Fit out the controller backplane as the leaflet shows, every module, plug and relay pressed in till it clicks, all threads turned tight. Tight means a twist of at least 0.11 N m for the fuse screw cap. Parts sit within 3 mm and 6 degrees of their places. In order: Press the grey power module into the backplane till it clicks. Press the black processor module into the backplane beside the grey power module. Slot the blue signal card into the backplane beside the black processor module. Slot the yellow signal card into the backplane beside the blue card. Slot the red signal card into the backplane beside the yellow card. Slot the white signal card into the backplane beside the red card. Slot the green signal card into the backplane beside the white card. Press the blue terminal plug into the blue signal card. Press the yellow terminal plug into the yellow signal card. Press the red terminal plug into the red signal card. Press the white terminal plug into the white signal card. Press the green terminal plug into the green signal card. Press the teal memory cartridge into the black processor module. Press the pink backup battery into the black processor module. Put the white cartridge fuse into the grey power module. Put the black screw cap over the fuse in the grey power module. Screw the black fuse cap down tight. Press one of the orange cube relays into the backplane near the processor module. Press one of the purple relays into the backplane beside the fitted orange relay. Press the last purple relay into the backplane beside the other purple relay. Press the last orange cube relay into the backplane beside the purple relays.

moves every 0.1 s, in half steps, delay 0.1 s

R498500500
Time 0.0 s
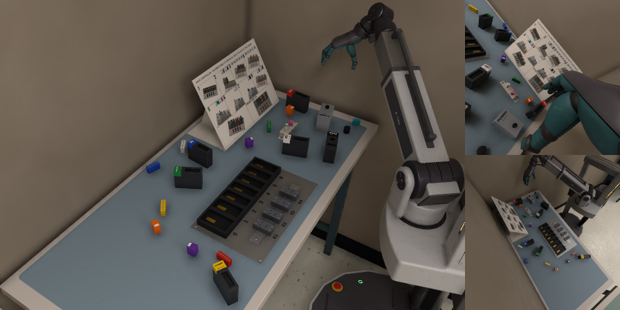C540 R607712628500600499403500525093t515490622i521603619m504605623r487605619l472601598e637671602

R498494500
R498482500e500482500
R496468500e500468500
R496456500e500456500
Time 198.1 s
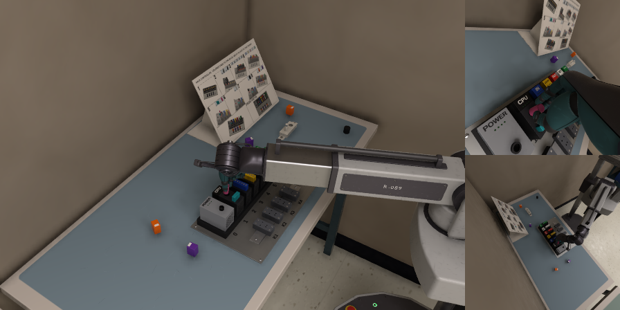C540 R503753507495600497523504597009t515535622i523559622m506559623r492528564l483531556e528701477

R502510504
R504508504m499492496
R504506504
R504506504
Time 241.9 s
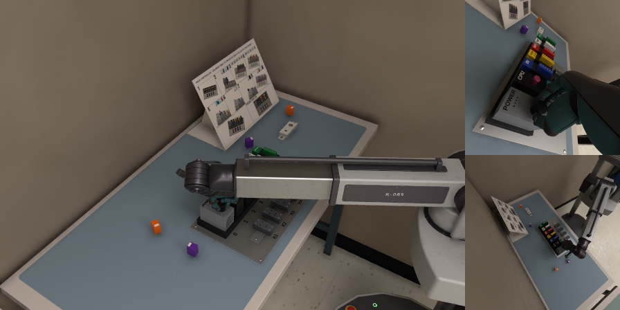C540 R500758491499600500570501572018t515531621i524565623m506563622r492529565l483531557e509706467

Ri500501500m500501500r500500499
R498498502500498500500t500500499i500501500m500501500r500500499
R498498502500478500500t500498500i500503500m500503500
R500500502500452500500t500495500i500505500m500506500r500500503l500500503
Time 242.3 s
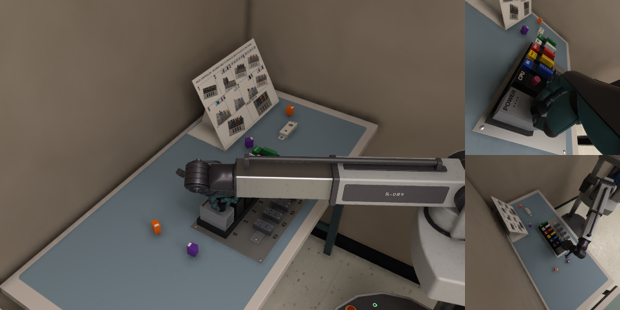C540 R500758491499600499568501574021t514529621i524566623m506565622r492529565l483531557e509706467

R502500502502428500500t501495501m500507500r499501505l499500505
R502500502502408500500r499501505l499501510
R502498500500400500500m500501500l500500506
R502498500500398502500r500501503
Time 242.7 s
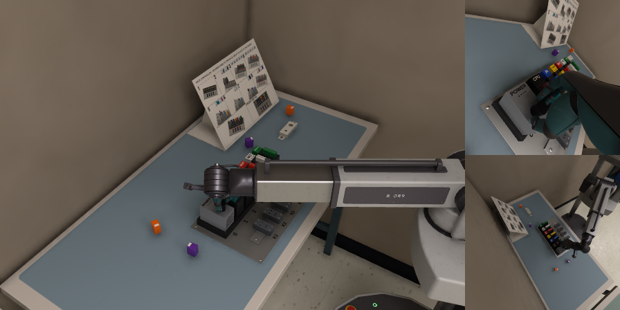C540 R500758491500600499515501599032t515524622i524571623m506572622r492529571l482531563e521706463

R500500502502400502500r500501503l500500505
R500500502502400502500r500501503l500501506
R502498502500400502500r500501503
R502498502500398502500r500501503
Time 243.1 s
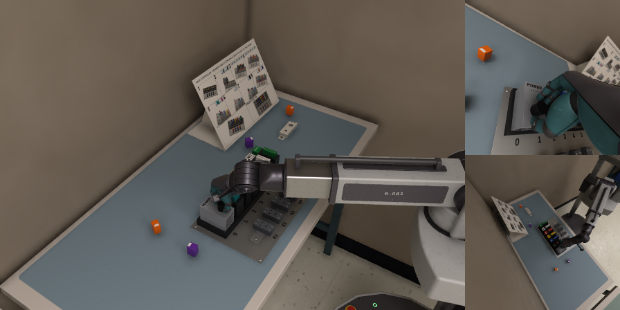C540 R500758491502600499443502582032t515524622i524571623m506571622r492531575l482531568e541706467

R500498502500398502500
R500500504500400502500
R500500506498400502500
R500498506498400502500
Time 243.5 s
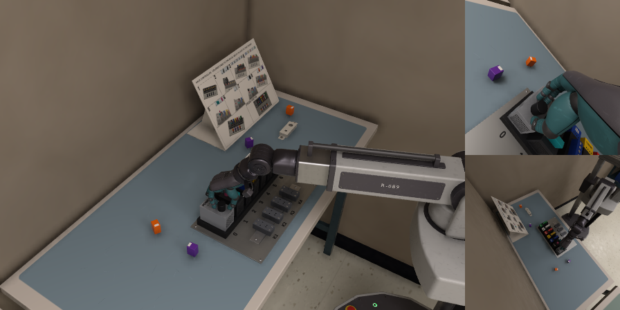C540 R500758491503600501402502519032t515524622i524571623m506571622r492532578l482532570e551705481

R498498504498400502500
R498500504498398502500
R498500504498398500500
R498498502498402498500t500502500
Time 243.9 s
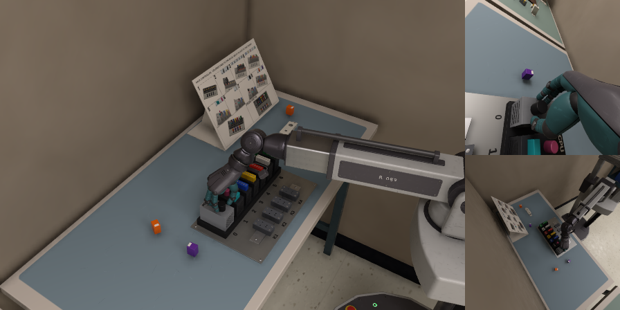C540 R500758492501600502416502446032t515524622i524571623m506571622r492532578l482532570e546706498

R498498502498418498500t500505500i500497500m500496500
R498500502496438500500
R498500502496466498500t500504500i500497500
R498500502498490498500t500504500i500497500m500496500
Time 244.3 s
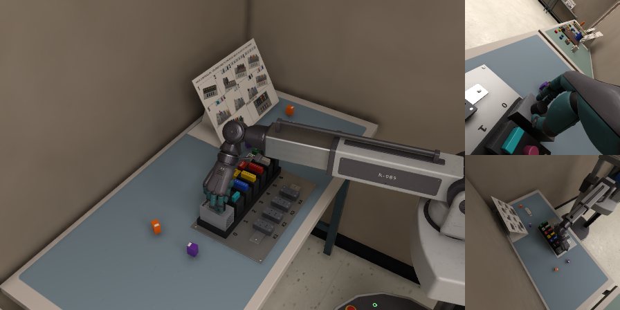C540 R500758492500600501457501410025t515528622i524569623m506568622r492532578l482532570e533705508

Rt500504500i500497500
Rt500504500i500497500m500496500
Rt500499500i500497500m500501500
R500500502500506500500i499496500
R500502502500524500500t501509497i499497499m500495498r500499499l501500500
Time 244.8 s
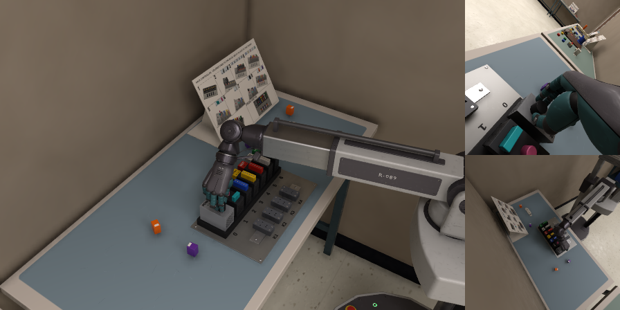C540 R500758492501600501458501409020t515531622i524566623m506566623r492532578l482532570e531706508

R500504502500544500500t502518494i498493498m500491497r500499496l501500497
R500504502500570500500t501514496i499495499m500492498l502499496
R500504500500590500500t501515495i499493498m500492497r500499496
R500504500500598502500t501517494i499491498m500491497r500499496l502500496
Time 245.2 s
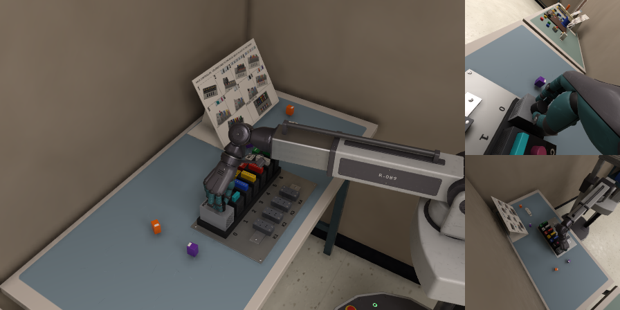C540 R500758492502600500430501428018t515532622i524565623m506565622r492531575l482531568e539706504

R500504500500600502500t502519492i498490497m499490496r500499496l502500496
R500504500500602500500t503521491i498490497m499489496r500499496
R500504500500602500500t503522491i498489497m499488495r500499496l501499496
R498504500500600502500r500499496l500499496
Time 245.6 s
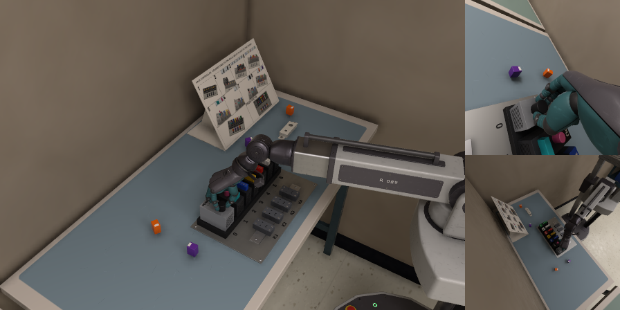C540 R500758491502600499400502496016t515533621i524565623m506565622r492530571l484531563e551706489

R498504500502600500500r500499496
R498504502502600498500m500489496r500499496l500500498
R496504502500602498500
R496504502500602500500r499500497l501501499
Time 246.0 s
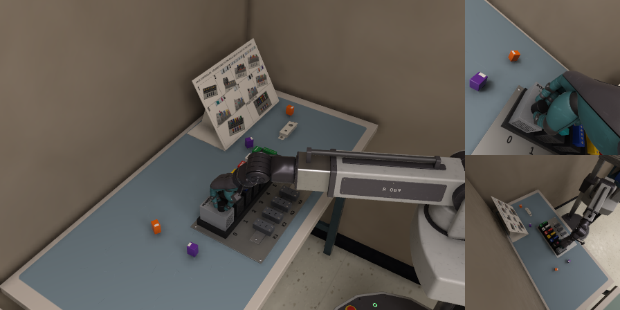C540 R500758491501600498425502566016t515534621i525565622m505565622r492528567l483530559e548706473

R498504504502600498500
R498504504500602496500
R498504504500602498500t504522491i497489497r500501497l500501500
R498504504500602498500
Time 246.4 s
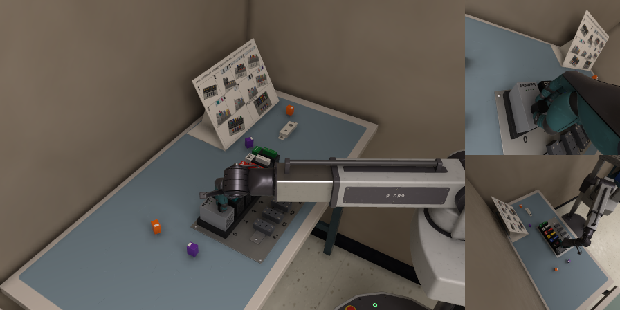C540 R500758491499600498492502600016t515533621i525564622m505564622r492528565l483531557e532706463

R500504504498598496500
R500504504498584496500
R502504504498562496500t509522491
R502502502498536498500
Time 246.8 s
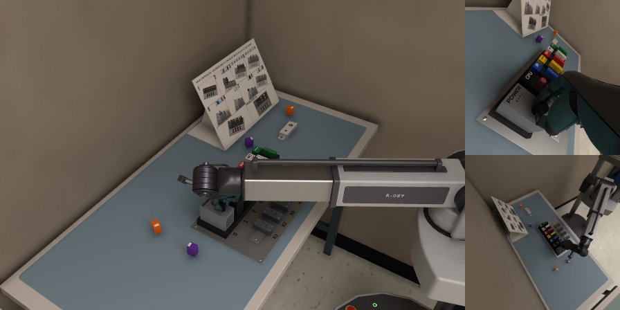C540 R499758491498600500558501581015t510533621i524563622m506565622r492529564l483531557e512706465

Rt513522491
hold
hold
Rt510517494i498492498m500492497r500500499
R502500502t503506498i499497499m500497499
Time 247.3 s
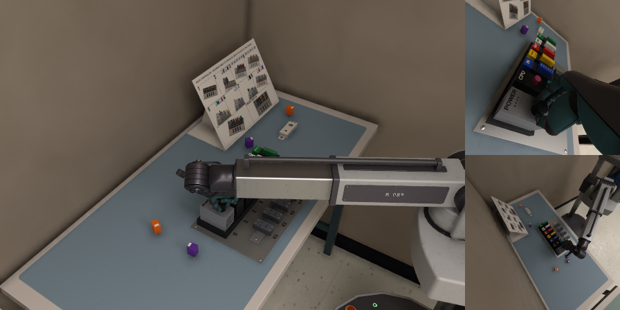C540 R500758491499600500570501571016t510533621i524564622m506564622r492529564l483531557e509706467

R502498502t499500500i500501500m500501500r499500500l500500499
Rt500499500r499500500l500500499
Ri500501500m500502500r500500499l500500501
R500498502500496500500t501500500i500501500r501500500l500500501
R500498502500476500500t501498499i500503500m500503500
R500500502500452500500t502493499i500506500m500505500r500500503l500500502
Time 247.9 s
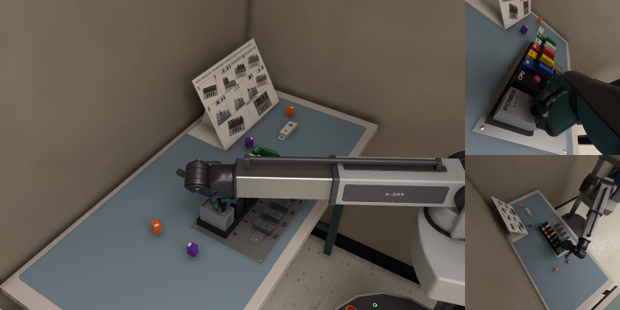C540 R500758491499600500569501572020t509531621i524566622m506566622r492529564l482531556e509706467

R500500502500426500500t504493500i500506500r499499506l501499506
R500500502502408500500t504495501r499501509l500500510
R502498500502400500500i500501500r499502508l500500506
R502498500502400502500t502502501i500501501m500499501r499503508l500502509
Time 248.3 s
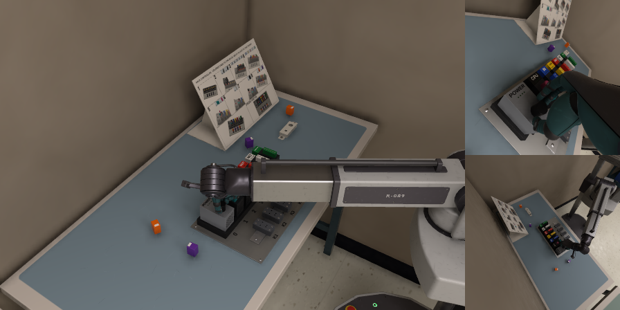C540 R500758491500600499525501597032t513524621i524572622m506571622r492529570l482530562e522706463

R502498502502416502500t502505500i500498500m500496500
R500500502500438502500t501505500i500497500m500496500r500501503
R500500502500466502500t501505500i500494500m500495500
Rt500504500i500497500m500496500
